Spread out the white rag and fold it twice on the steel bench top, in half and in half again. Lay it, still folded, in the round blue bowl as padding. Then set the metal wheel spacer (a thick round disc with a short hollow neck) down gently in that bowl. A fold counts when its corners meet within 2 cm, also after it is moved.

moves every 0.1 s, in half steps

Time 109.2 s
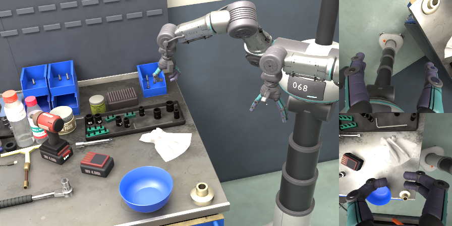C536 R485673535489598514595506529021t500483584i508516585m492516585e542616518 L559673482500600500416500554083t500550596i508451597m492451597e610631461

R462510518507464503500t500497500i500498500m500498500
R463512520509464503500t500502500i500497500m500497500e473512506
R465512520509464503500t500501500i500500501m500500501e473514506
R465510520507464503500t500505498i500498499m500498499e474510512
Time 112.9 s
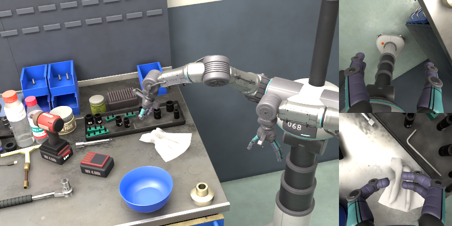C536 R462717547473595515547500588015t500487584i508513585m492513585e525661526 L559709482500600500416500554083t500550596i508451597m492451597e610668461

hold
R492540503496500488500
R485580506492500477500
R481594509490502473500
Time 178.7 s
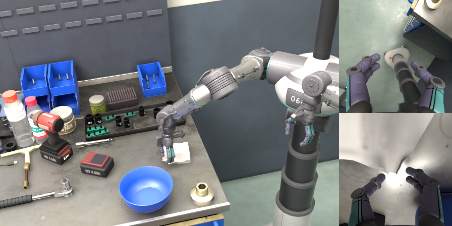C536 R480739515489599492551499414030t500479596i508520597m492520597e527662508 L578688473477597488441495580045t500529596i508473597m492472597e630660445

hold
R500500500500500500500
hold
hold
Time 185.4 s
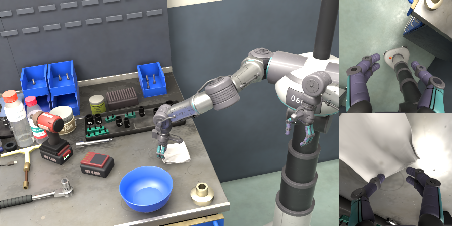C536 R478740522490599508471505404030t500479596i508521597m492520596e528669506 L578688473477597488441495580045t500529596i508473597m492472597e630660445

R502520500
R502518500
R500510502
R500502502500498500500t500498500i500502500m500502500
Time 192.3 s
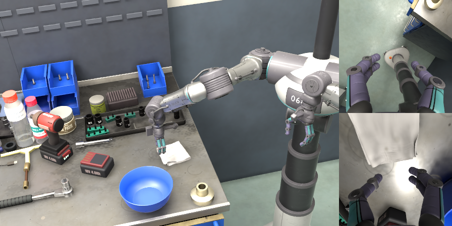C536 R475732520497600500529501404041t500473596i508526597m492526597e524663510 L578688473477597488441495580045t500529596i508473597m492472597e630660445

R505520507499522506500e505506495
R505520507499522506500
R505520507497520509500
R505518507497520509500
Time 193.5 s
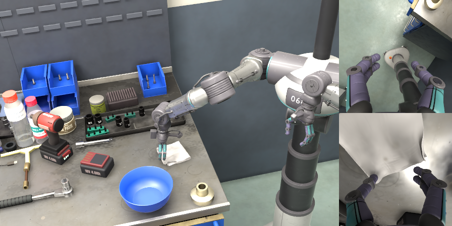C536 R476740522489599500506501400052t500468596i508531597m492531597e525666509 L578688473477597488441495580045t500529596i508473597m492472597e630660445

R500514500498498500500
R500514500
R500516500
R500514500
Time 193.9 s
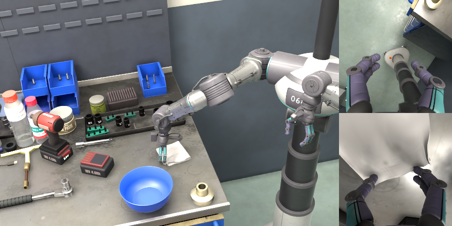C536 R476743522489599499506500400052t500468596i508531597m492531597e524668509 L578688473477597488441495580045t500529596i508473597m492472597e630660445

R500508500
Rt500499500i500502500m500501500
R500504502500498500500m500502500
R501504504m500501500
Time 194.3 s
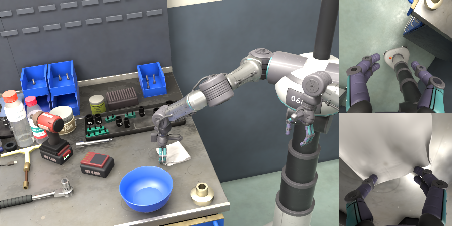C536 R476743522489599499507500400053t500468596i508532596m492532597e524668509 L578688473477597488441495580045t500529596i508473597m492472597e630660445

R499504504500498498500t500496501i500505501m500503500
R499504506500496498500t500497501i500503501m500501500
R499504506t500493501i500506501m500504500
R499504506500498500500t500495500i500504500m500501500
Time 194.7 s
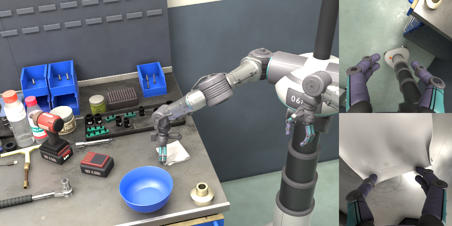C536 R476743523490599498509499400057t500466597i508535597m492535597e523668510 L578688473477597488441495580045t500529596i508473597m492472597e630660445

R499504506500498500500t500490499i500507500m500504500
R499504506500498500500t500489499i500508500m500504500
R499504504500498500500t500489498i500508499
R500502500i500507499
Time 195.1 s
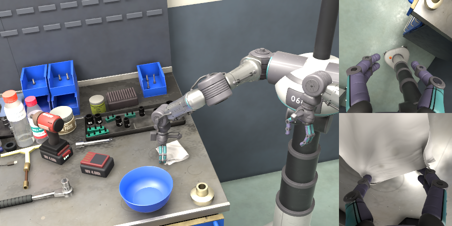C536 R476743524489599498510499401069t500458596i508539597m492538597e523668510 L578688473477597488441495580045t500529596i508473597m492472597e630660445

R500494498
R500484498t500504500i500502499m500499499
R499470496500496500500t500511501i500494500m500496500
R498462490502490498500t500515501i500489500m500492500
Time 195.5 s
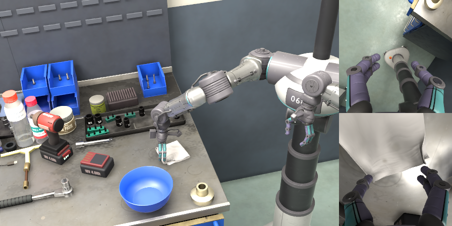C536 R476740524490599498512499401068t500460595i508541596m492537597e524666510 L578688473477597488441495580045t500529596i508473597m492472597e630660445

R502466486501480496500i500487500m500490500
R509474480503470493500t500507500i500488500m500490500
R513478480503464493500i500495500m500495500
R515482481503462491500t500504500i500496500m500497500
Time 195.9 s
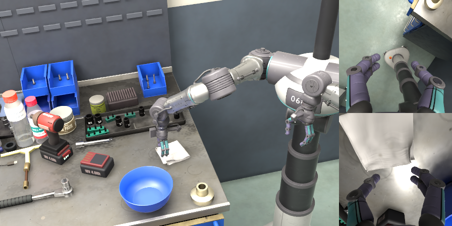C536 R477733519495600498535500406045t500471596i508528597m492527597e526662509 L578688473477597488441495580045t500529596i508473597m492472597e630660445

R515484481503462491500t500500501i500494500m500494500
R513484482503466493500t500496500i500499500m500499500
R508490489503480495500t500498500i500499500
R504496497t500503500i500501500m500501500
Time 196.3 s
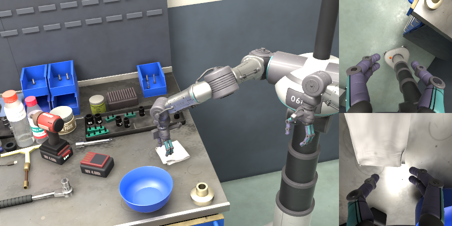C536 R480731516499600500552500415044t500470596i508525597m492525597e528660507 L578688473477597488441495580045t500529596i508473597m492472597e630660445

Rt500508499i500495499m500495499
Rt500501500i500501500m500501500
R500500500500498500500t500501500i500499500m500499500
R498504498498484498500t500503500i500497500m500497500
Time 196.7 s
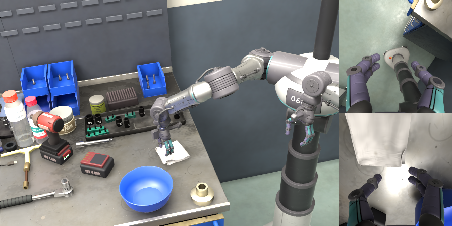C536 R480731516500600500553500415039t500474596i508524596m492524597e528660507 L578688473477597488441495580045t500529596i508473597m492472597e630660445

R495508497497470496500t500507500i500495500m500495500
R496510499497464496500t500505500m500495500
R496512499497464496500t500505500i500496500m500495500
R495512497497464496500t500505500i500496500m500495500
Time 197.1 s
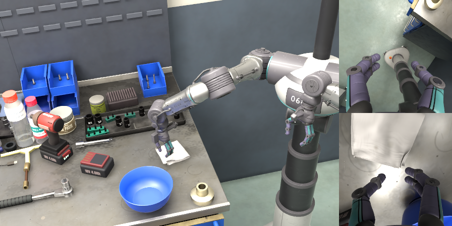C536 R479733516503600498574497433026t500480596i508519596m492518597e525662509 L578688473477597488441495580045t500529596i508473597m492472597e630660445

R495510497497464496500t500504499i500498500m500498500
R495510497497464496500t500509497i500493498m500494498
R496510499497464496500t500501500i500498500m500499500
R496510499497464496500t500504499i500497499m500496499
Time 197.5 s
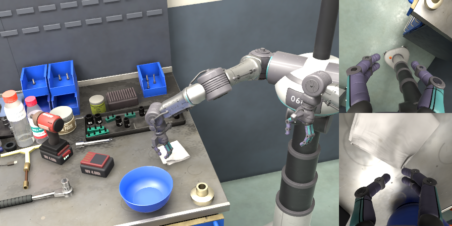C536 R478736515506600498590493456017t500486595i508514596m492514596e523664511 L578688473477597488441495580045t500529596i508473597m492472597e630660445

R495512497497464496500t500497501i500501501m500502501
R495512497497466496500t500498501
R498514498497468496500m500502501
R498520502499478496500
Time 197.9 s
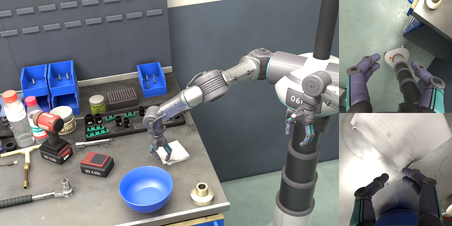C536 R477738515509600498597490477019t500485596i508515596m492515597e521667513 L578688473477597488441495580045t500529596i508473597m492472597e630660445

R499524504500488498500
R501524508
R503520508t500502500i500499500m500498500
R503512506499500496500t500503499i500498500m500497499
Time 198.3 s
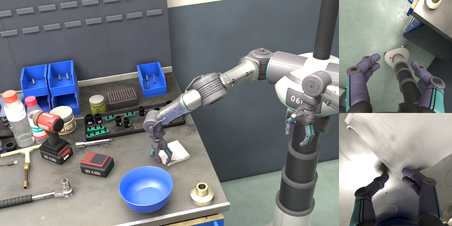C536 R477743516511599498598489482019t500485596i508515596m492515597e519670514 L578688473477597488441495580045t500529596i508473597m492472597e630660445

R502504502499500492500t500508497i500495498m500494498
R504502499498500490500t500513495i500491497m500490496
R504502499498500490500i500491497m500491497
R504500501498500490500t500511495i500490497m500491497
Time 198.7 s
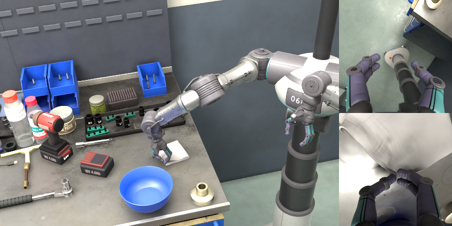C536 R478744516518598497597482483000t500497591i508507594m492505594e518672516 L578688473477597488441495580045t500529596i508473597m492472597e630660445

R504500499498500490500t500508497i500491498m500492498
R504500499498500490500
R504500499498500490500t500506497i500492497m500494498
R504500499498500490500t500507497i500491497m500495498
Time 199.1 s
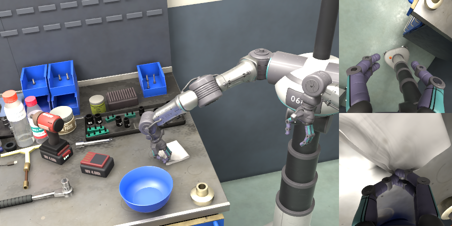C536 R479744516524597496595475483000t500499591i508505594m492501593e516674518 L578688473477597488441495580045t500529596i508473597m492472597e630660445

R504500499498500490500m500495498
Rt500507497m500495498
Rt500507496i500491496m500494498
Rt500508496i500490496
Rm500494497
Ri500490495m500494497
Rt500508495m500493497
Ri500489495
hold
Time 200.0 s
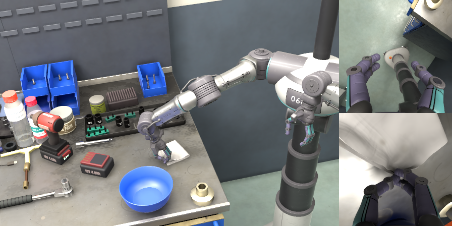C536 R479743516528596495594471483000t500501592i508504595m492499594e515675519 L578688473477597488441495580045t500529596i508473597m492472597e630660445

Rt500509495
R500496502
R500490500
R500488500m500493496
R502484500
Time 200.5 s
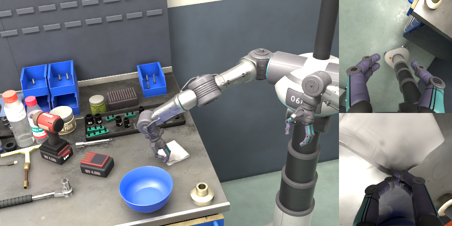C536 R479742516528596495594471483000t500502592i508499593m492500594e516674519 L578688473477597488441495580045t500529596i508473597m492472597e630660445

R502476502498498502500t500501499i500501500m500499499
R500470502499494506500t500486503i500515503m500512502e507464493
R499472504500486514500t500476504i500522504m500521502e510460488
R499478506501480520500t500476504i500523504m500520502
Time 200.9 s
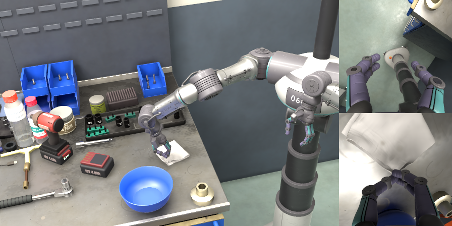C536 R479737516523597496596476488003t500493594i508505594m492509596e517667517 L578688473477597488441495580045t500529596i508473597m492472597e630660445

R499480506501478522500i500517502
R499478508500476524500i500509501
R500478510500476526500
R499482508502478524500
